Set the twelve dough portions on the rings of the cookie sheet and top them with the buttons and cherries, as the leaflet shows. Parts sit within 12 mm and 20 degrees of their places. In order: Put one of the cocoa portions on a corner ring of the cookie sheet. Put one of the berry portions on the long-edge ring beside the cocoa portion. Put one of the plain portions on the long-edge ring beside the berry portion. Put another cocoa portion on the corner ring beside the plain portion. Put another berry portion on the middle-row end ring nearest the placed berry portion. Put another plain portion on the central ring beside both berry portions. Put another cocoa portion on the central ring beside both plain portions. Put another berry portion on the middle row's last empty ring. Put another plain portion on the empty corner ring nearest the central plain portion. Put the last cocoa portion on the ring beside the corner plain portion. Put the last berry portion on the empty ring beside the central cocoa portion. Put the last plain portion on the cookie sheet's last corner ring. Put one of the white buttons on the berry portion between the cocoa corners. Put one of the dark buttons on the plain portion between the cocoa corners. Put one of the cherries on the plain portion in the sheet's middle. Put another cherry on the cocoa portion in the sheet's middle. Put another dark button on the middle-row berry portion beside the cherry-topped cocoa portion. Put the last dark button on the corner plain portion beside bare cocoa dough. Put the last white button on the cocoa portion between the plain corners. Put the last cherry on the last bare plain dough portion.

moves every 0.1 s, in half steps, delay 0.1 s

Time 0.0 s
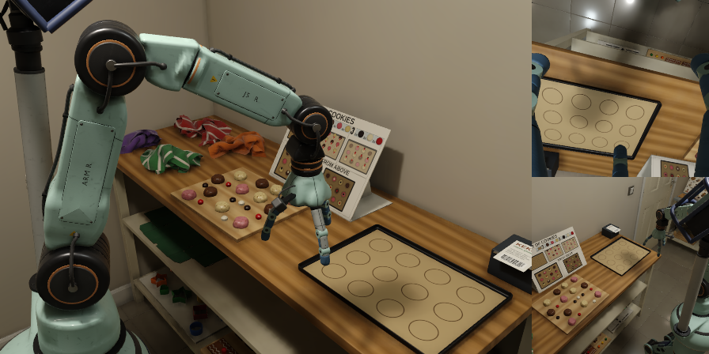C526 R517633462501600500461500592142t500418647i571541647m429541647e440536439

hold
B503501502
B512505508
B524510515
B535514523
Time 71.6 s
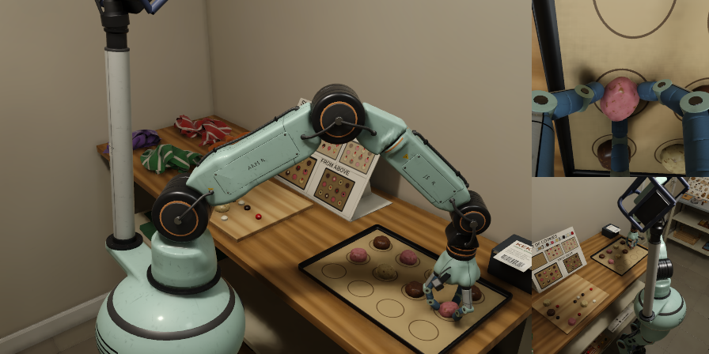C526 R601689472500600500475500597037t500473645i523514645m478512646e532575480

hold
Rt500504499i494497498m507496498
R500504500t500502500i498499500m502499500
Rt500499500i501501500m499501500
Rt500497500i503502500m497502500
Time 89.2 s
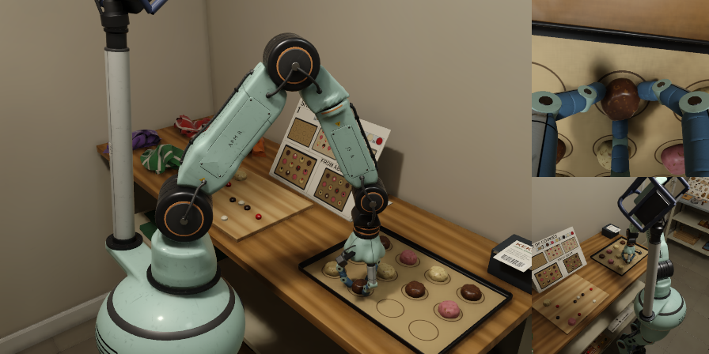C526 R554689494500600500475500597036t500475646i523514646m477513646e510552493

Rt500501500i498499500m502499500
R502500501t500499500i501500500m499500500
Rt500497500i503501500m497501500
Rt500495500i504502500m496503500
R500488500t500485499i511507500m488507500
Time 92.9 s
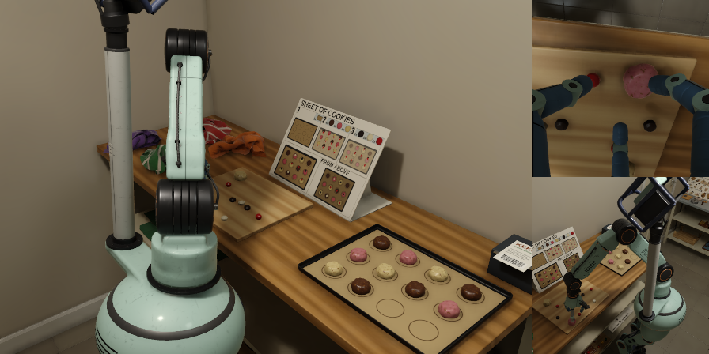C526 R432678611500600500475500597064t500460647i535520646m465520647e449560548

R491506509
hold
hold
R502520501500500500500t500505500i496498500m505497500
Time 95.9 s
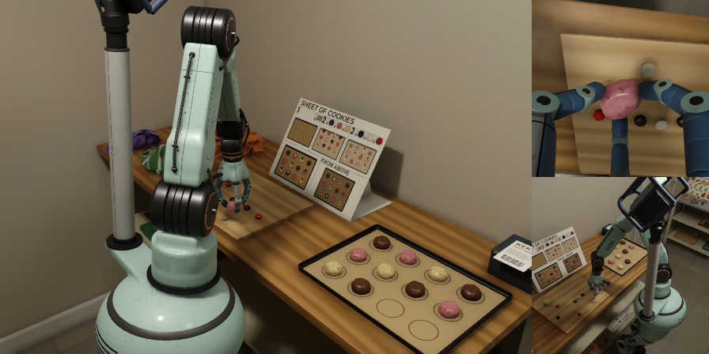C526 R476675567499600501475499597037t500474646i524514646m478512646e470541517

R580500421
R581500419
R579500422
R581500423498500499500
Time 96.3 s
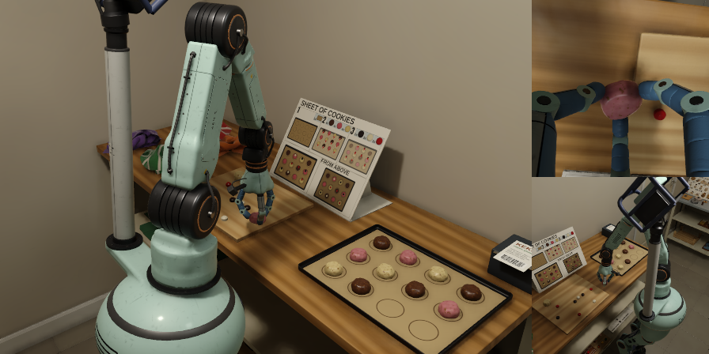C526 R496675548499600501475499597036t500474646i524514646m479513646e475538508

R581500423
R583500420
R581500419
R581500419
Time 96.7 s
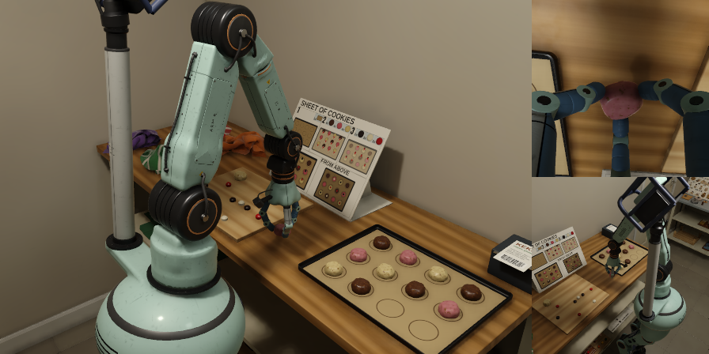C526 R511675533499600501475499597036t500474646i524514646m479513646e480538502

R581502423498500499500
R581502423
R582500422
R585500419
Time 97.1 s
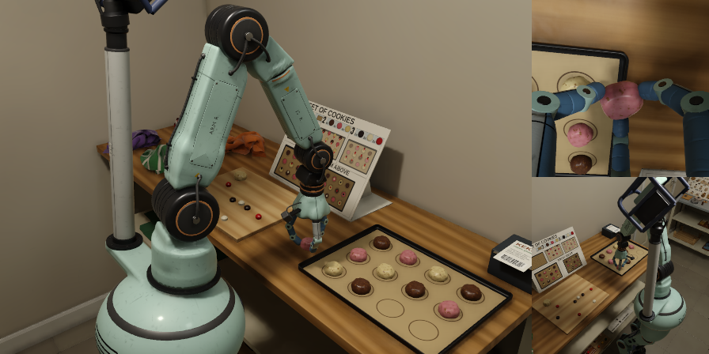C526 R528676516499600501475499597036t500474646i524514646m479513646e487540498

R584500421
R583502420
R582502422
R582502422
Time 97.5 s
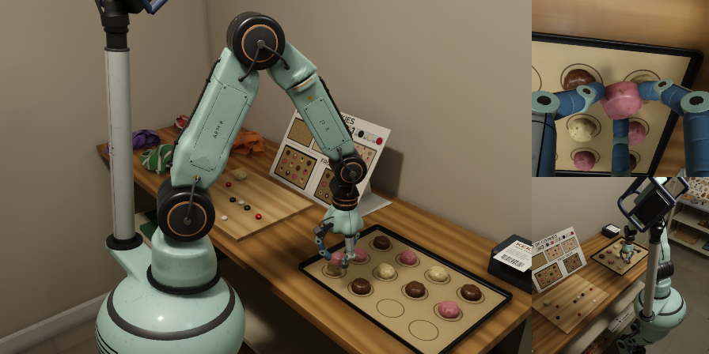C526 R546676498499600501475499597036t500474646i524514646m479513646e497543492

R583506420
R581516423
R570538435m508494497
R552556451
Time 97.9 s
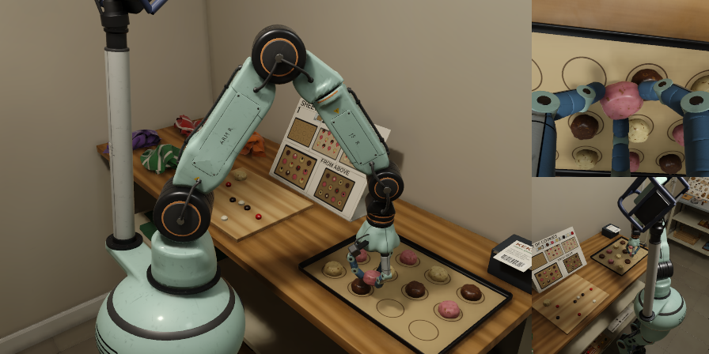C526 R563678481499600500475499597036t500474646i524514646m479513646e510551486

R531556472
R513548489501500498500
R503528499
R501510503
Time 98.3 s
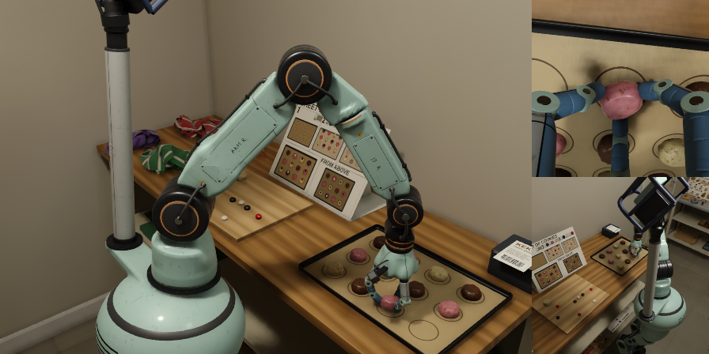C526 R568689476499600501475499597036t500474646i524514646m478512646e518557483

Rt500504499i494496498m506498498
hold
Ri495496499m505498499
R500500500t500502499i498499499m502499499
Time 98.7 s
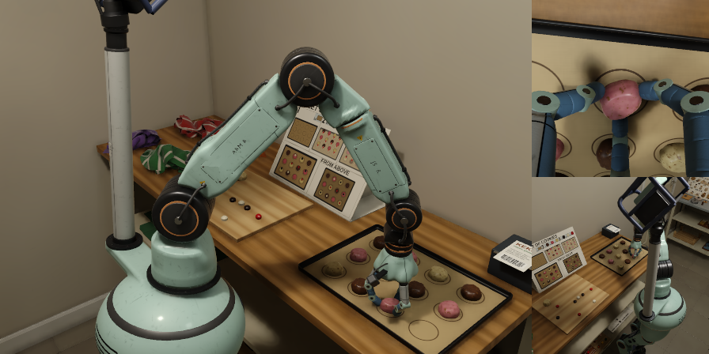C526 R568689476500600500475500597038t500473646i525515646m477513647e518557484

Rt500499500i501501500m499500500
Rt500497500i502502500m497501500
R500500500t500495500i504503500m496502500
R500488500t500487500i511506500m487507500
R499470502i509504500m489507500
R490448518t500492500i506503500m492505500
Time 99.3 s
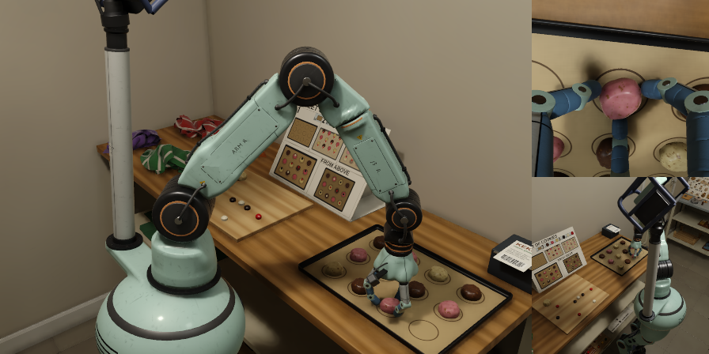C526 R568687476500600501475499597054t500465646i531518646m470517647e515555484

R479436539m498502500
R464450567
R452472588
R445490596
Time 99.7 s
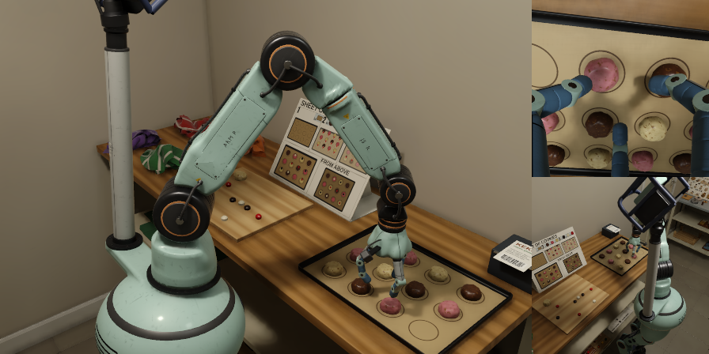C526 R562676487500600500475500597064t500460646i535520646m465520647e504547490

R446498594
R444500597
R444500597500500500500
R444500597
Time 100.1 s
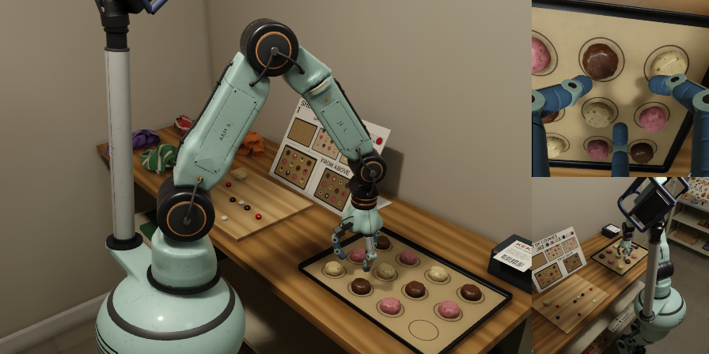C526 R550676508500600500475500597064t500460646i535520646m466520647e497544498

R445500600
R446500598
R444500597
R444500597
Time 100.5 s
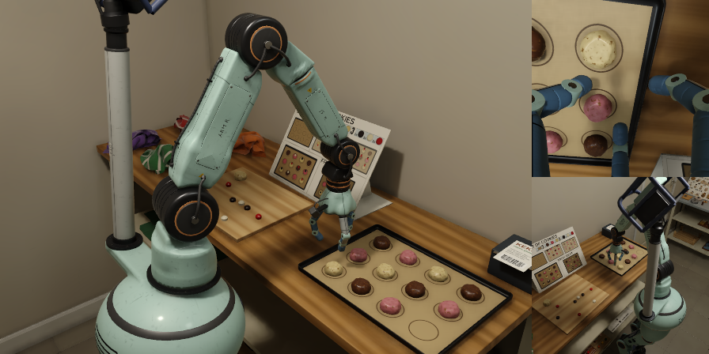C526 R538675529501600500475501597064t500460646i535520646m466520647e491543506

R446500598
R447500596
R447500596
R446502598
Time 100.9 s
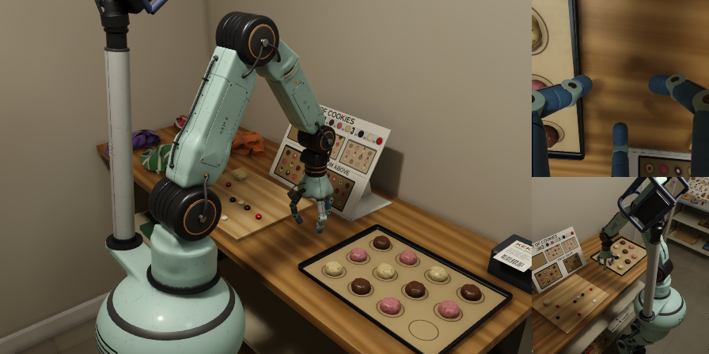C526 R526675551501600500475500597064t500460646i535520646m466520647e487545514

R446502598
R446500598
R444500597
R445502600
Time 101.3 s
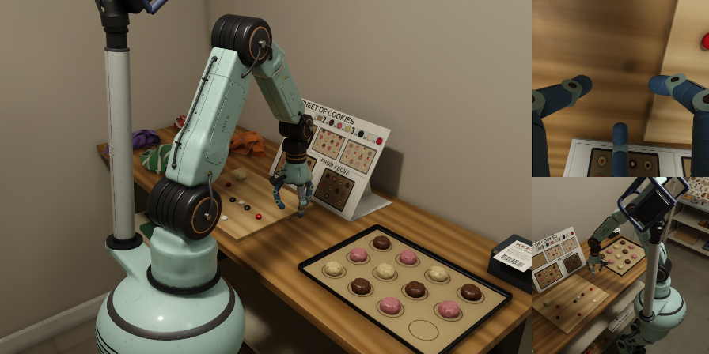C526 R514675572500600500475500597064t500460646i535520646m466520647e484548524

R445502600
R446500598
R446500598
R446502598500500500500
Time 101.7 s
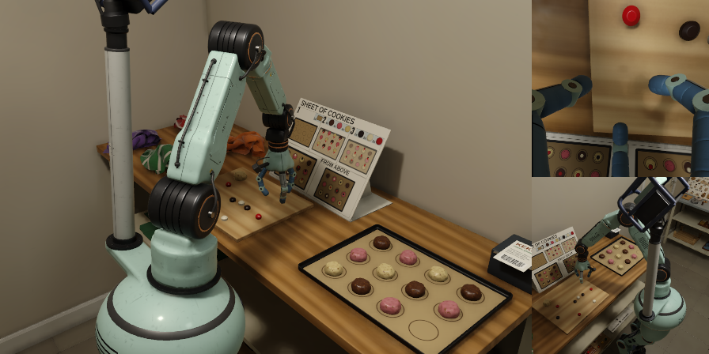C526 R502675593500600500475500597064t500460646i535520646m466520647e480554535

R444502597
R444500597
R446500598
R447502596
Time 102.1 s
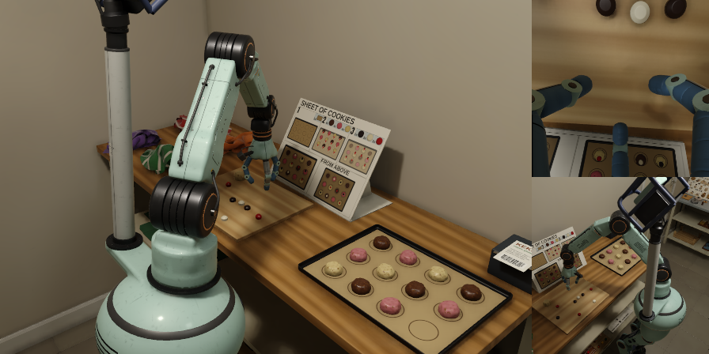C526 R490675615500600499475501597064t500460646i535520646m466520647e475563548

R444502599
R444504599
R449508593
R458516577
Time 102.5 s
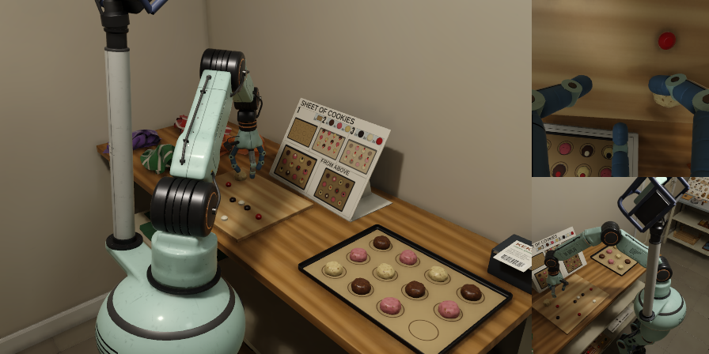C526 R477676636500600499475501597064t500460646i535520646m466520647e468578560

R467522557
R483516532
hold
hold
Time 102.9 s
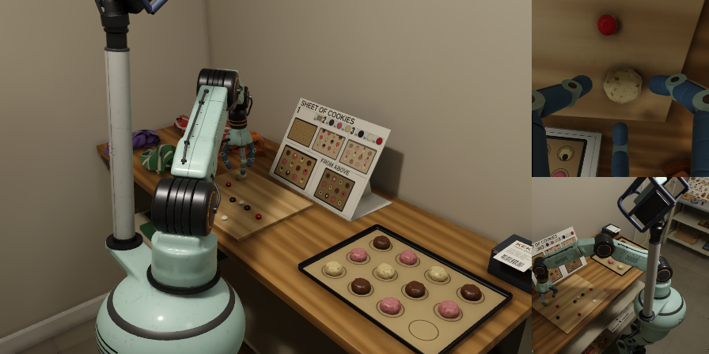C526 R472679646500600500475500597064t500460646i535520646m466520647e466586565

hold
R500518500t500504500i496498500m504497500
R498538499
R498538499t500504501m504497500
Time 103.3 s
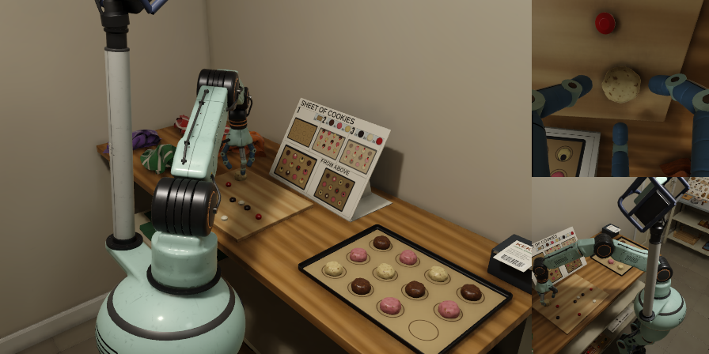C526 R472682646500600500475500597061t500462646i533520646m467519647e466588566

R500526500t500504500i497498500m505498500
R500512500t500505500i497498500m505498500
R500504500t500506500i497498501m505498500
Rt500505500i497498501m504497500
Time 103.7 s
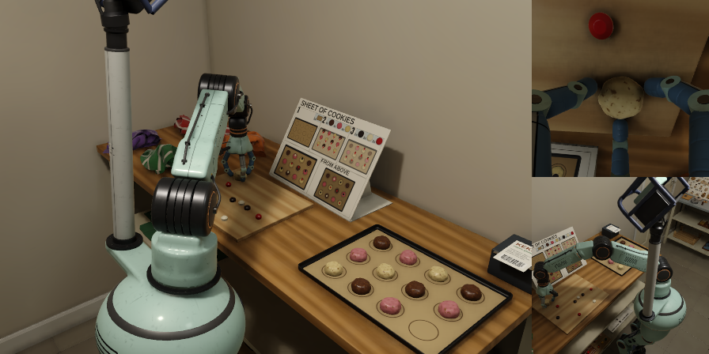C526 R471686646500600500475500597049t500468647i529517646m473516647e466590567

Rt500505500i496498500m504497500
Rt500505500i495497500m504497500
Rt500501500i498499500m501500500
Rt500503498i495497498m505497498
Rt500506497i491495496m509495496
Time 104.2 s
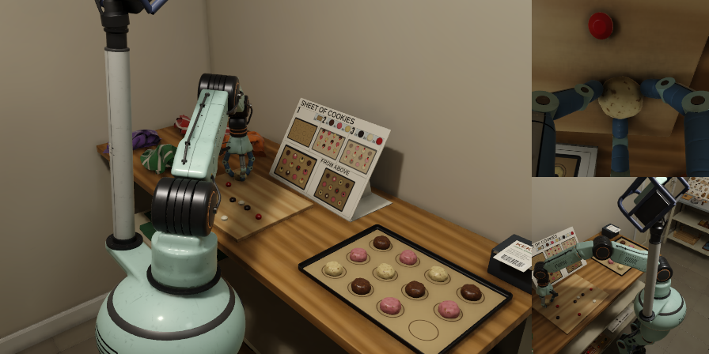C526 R471686646500600500475500597043t500471647i527516647m475514647e466590567

R501496498t500509497i488493495m512493495
R505470491
R514444478
R531444448
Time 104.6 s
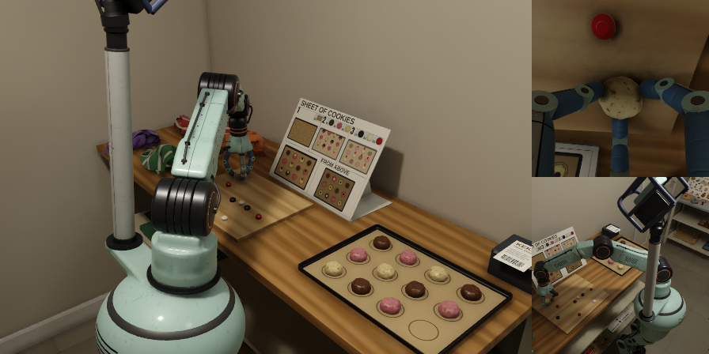C526 R473680644500600500475500597039t500473646i525515646m477513646e467584564

R546462420
R556480405
R557492404
R556498405
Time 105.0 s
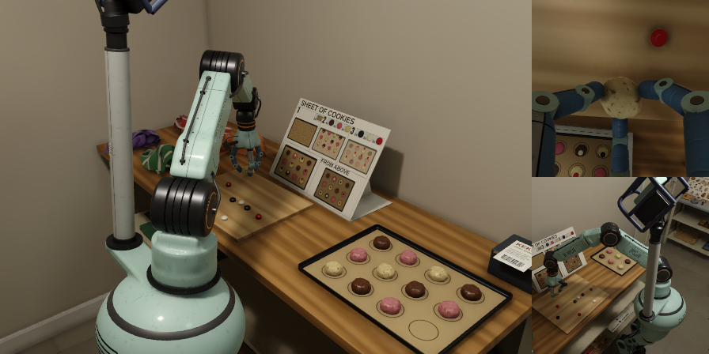C526 R483675628500600501475499597038t500473646i525514646m477513646e473567552

R556500403
R556500403
R557498404
R556500405i491496497
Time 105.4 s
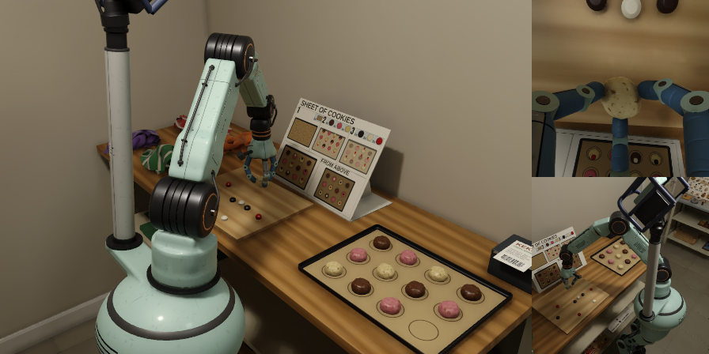C526 R495675607500600501475499597037t500474646i524514646m478513646e478557540

R557500404
R557500404
R557500404
R556500403
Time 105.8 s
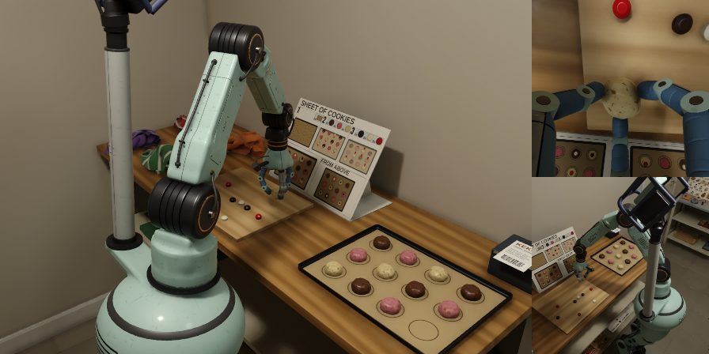C526 R508675585500600501475499597037t500474646i524514646m478513646e483550528

R556498403
R556500405
R556500405
R557500404499500502500
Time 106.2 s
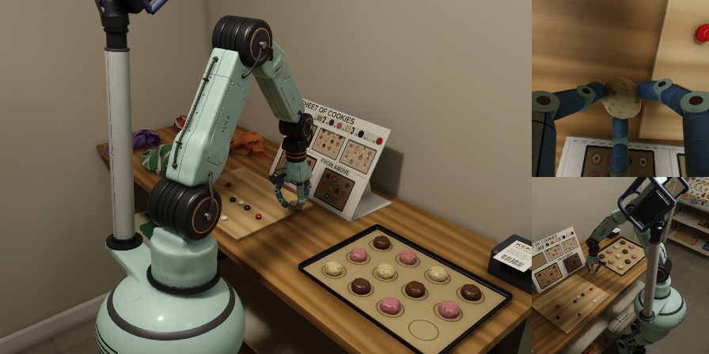C526 R522676561500600501475499597037t500474646i524514646m478513646e487546518

R557500404
R557500404
R557500404
R556500405
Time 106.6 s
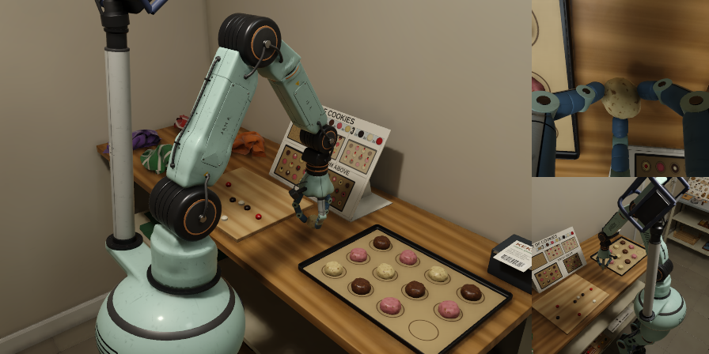C526 R533675543499600501475499597037t500474646i524514646m478513646e491544509

R556500405
R557500404
R557500404
R557500404
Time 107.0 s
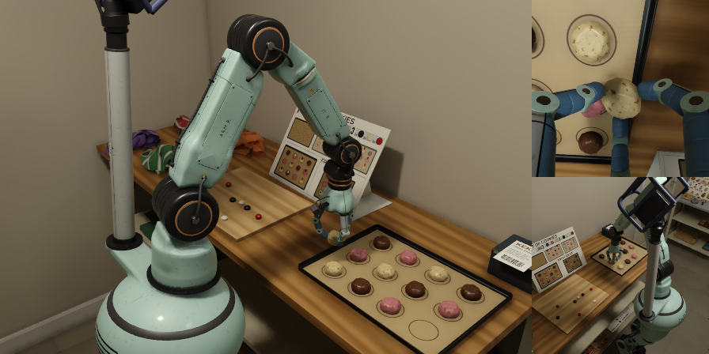C526 R546676519499600501475499597037t500474646i524514646m478513646e496545501

R559500405
R559502405
R557502404
R557500404
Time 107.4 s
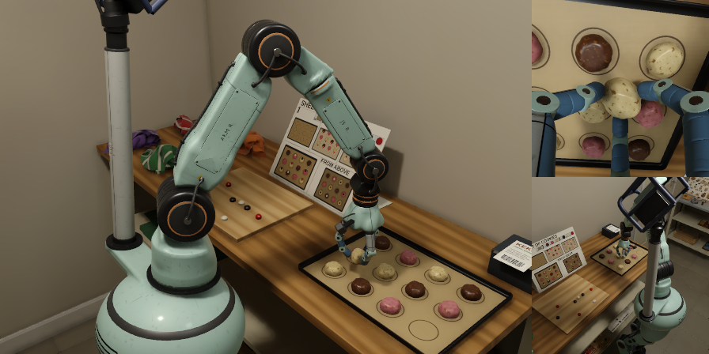C526 R557676501499600501475499597037t500474646i524514646m478513646e503547493

R559500405499500497500
R560500403
R559502405t500507497m509494496
R557508404
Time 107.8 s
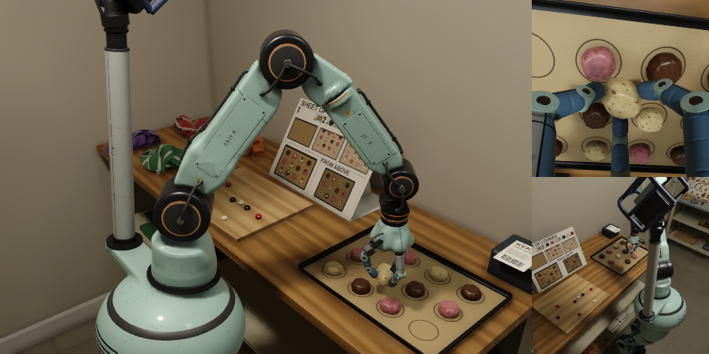C526 R570676479500600501475499597037t500474646i524514646m478513646e511552484

R555518407
R547536423
R537554441
R521556466
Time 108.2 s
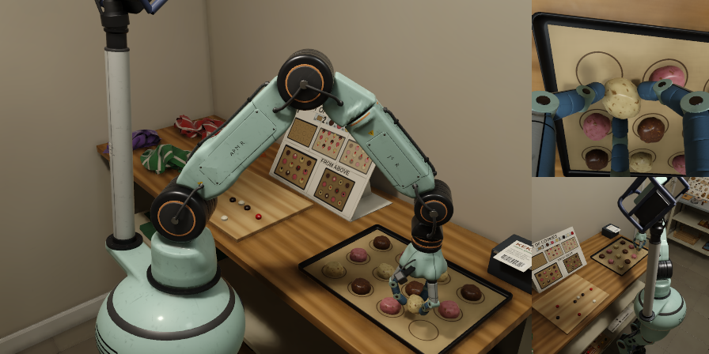C526 R581681461500600501475499597036t500474646i524514646m478512646e521561475

R508548489
R500528500
R499508502
hold
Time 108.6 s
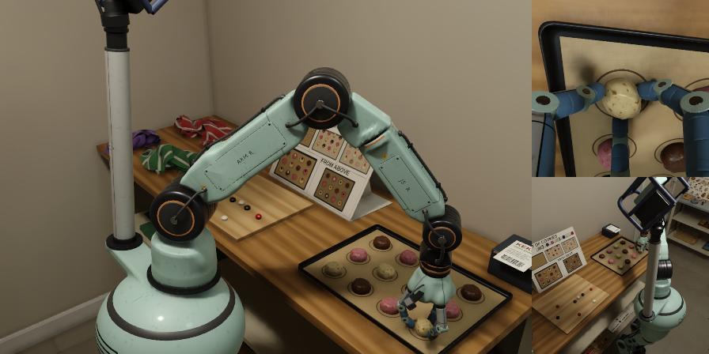C526 R583689458500600500475500597036t500474645i524514646m478512646e524565474

hold
R500502500t500503499i496498499m504497498
R500504500t500499500i499500500m501500500
Rt500498500i502501500m498501500
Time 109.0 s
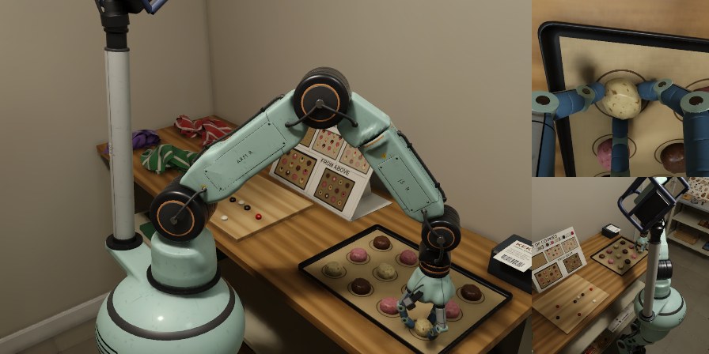C526 R583690458500600500475500597037t500474645i524514646m478513646e524565474

R500498500t500496500i504502500m496502500
R500486500t500489500i509505500m489506500
R500472500t500487500i511506500m488507500
R499456502t500491501i507504501m492505501
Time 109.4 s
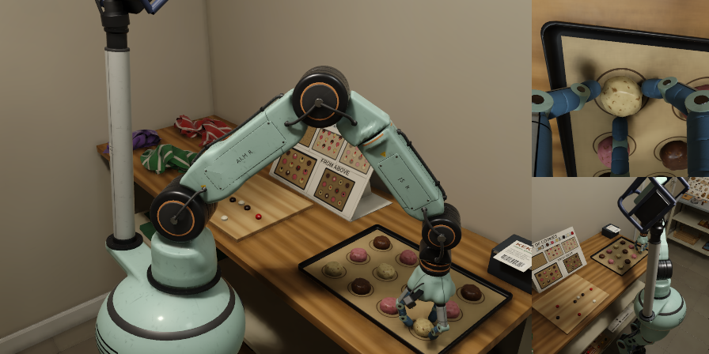C526 R583687458500600500475500597056t500464646i532519646m469517646e523563474

R495446504
R483444518
R469450531
R461470538
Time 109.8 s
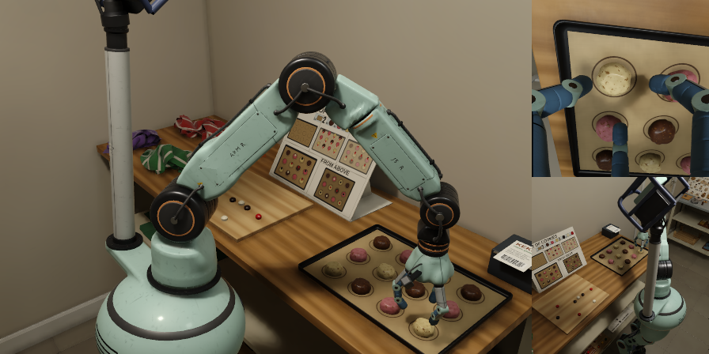C526 R579675462501600500475500597064t500460646i535520647m466520647e515555477

R462490536
R479498522
R493500508
hold
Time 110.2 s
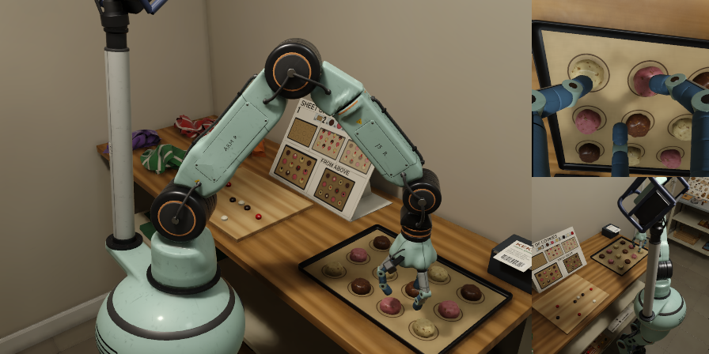C526 R574674467500600500475500597064t500460646i535520647m466520647e512552480

hold
hold
Rt500494502i505503501m495503501
Rt500483504i516509503m483510503
Rt500469503i526515502m471517502
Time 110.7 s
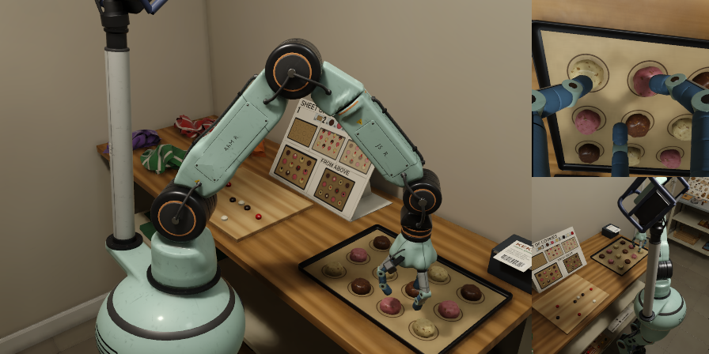C526 R574674467500600500475500597069t500457648i537522648m463521647e512552480

Rt500466499i527516499m470517499
Rt500477497i522513497m478513497
Rt500485496
hold
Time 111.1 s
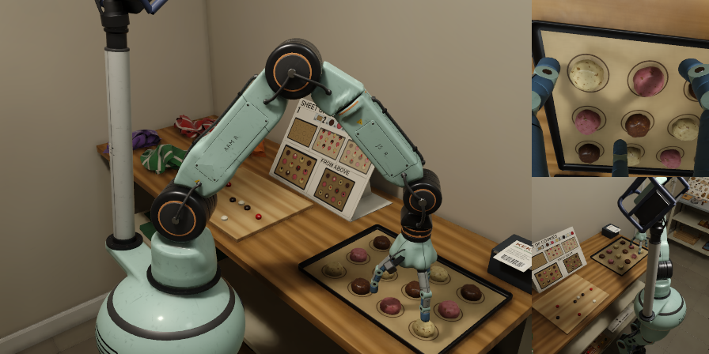C526 R574674467500600500475500597140t500422648i567539648m432539648e512552480

Ri502501499
hold
R492502507t500511500i492495499m508495499
R476508523t500514500i490494499m510494499
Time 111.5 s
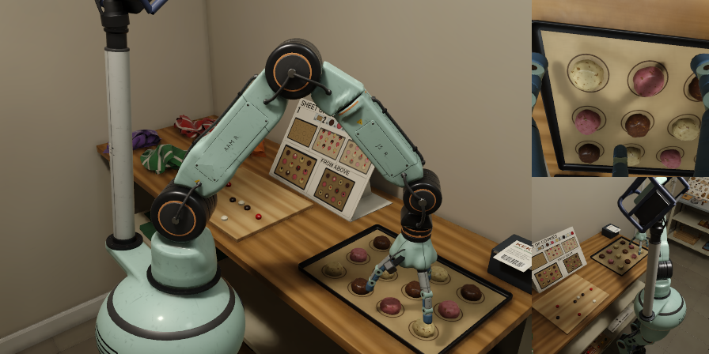C526 R574674467500600500475500597142t500417646i570541647m429541647e511552480

R455510544i491494499m509495499
R438506564t500508500i490494500m509495500
R426500573t500506500i489494500m510494500
R422498576t500506500i489494500m511494500
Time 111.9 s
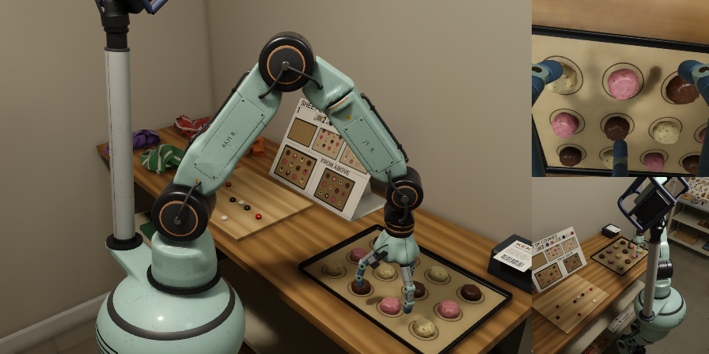C526 R563675477501600500475500597118t500432647i557533646m442534647e504547486

R422500576t500506500i489494500m510494500
R425500575501500503500t500507500i489494500m510494500
R424500577t500507500i489494500m510494500
R422500576t500508500i489494497m510494499
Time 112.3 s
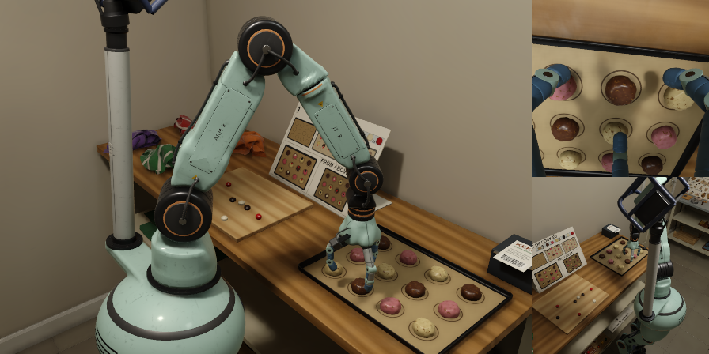C526 R546675494500600499475501597093t500440647i544526646m454526647e494542493

R421498578t500509500i490494492m510494494
R424498577t500509500i488493487m510494490
R424500577t500509500i490494489m511494487
R422500576t500512494i492495493m510494491
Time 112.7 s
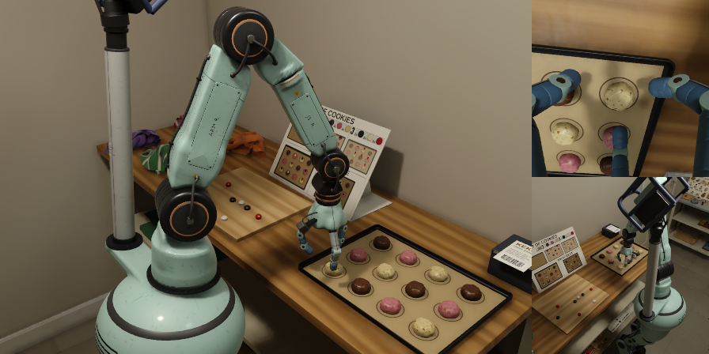C526 R529675511500600500475501597065t500451647i530517637m467519640e484538497

R424500577t500512491i497498498m504498495
R424498577t500512488i497498499m503498498
R424498577t500512491m503499500
R423500579t500507497i498499499m502499499
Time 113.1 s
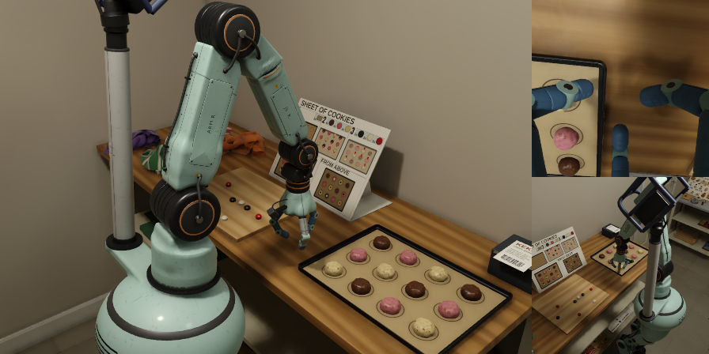C526 R510675529500600500475500597043t500468635i524514633m475514632e477537501

R422500580502500501500t500499503i495497498m506497498
R422500580t500496502i500500501m501499500
R423500579t500501497i501500501
R423500579t500504496i502501501
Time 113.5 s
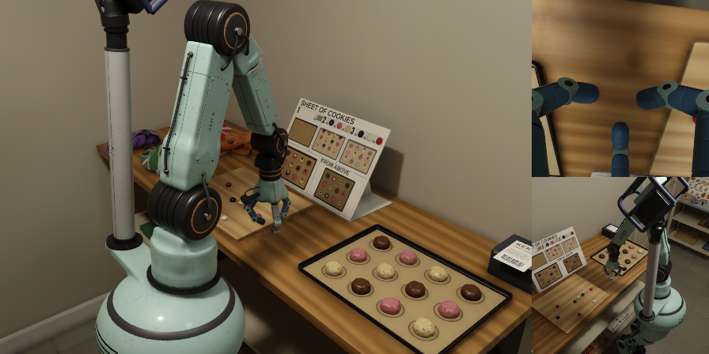C526 R495675544501600500475500597039t500467637i522513632m478513632e473538507

R424500577501500503500
R423502579t500503499
R425504580
R425510578
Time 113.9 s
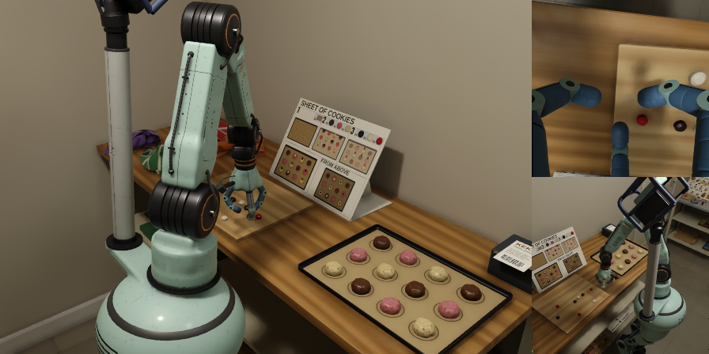C526 R476675563500600500475500597038t500472633i523513633m477513632e469540516

R431518572502500501500
R444530556
R465532535
R486518517
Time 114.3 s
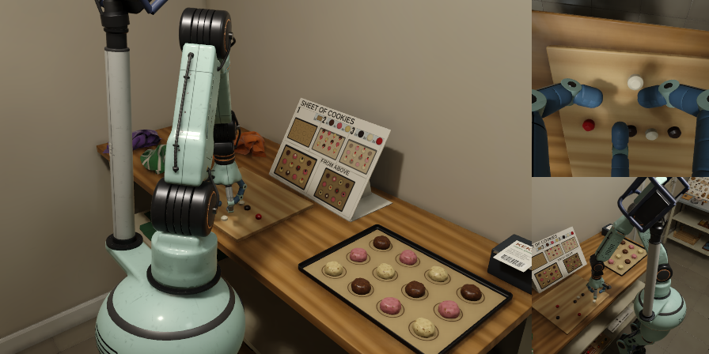C526 R463681575500600500475500597037t500473633i523513633m477513632e465545528

R497504505
hold
hold
R501520503t500505500i496498500m504498500
